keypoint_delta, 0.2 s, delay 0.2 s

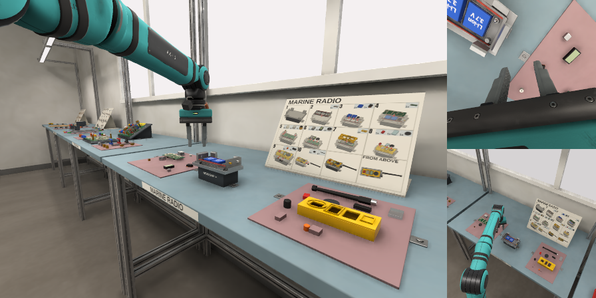R -96 115 732, 0 100 -1, -100 0 -3, 40. Camera 216, 0 18 98, 100 1 0

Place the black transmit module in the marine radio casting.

R461551549497500479504501523
